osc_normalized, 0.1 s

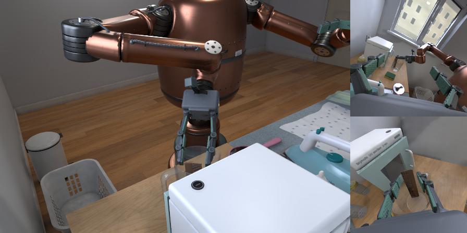R 566 -442 168, 60 -60 -53, -70 -71 0, 54. L 609 29 382, -15 -99 -7, -97 13 22, 138. Camera 1002 -751 561, -76 45 -46, 54 84 -6

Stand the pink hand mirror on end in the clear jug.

[-0.017, 0.016, 0.039, 0.000, 0.000, 0.000, 0.22, 0.000, 0.000, 0.000, 0.000, 0.000, 0.000, -1.00]
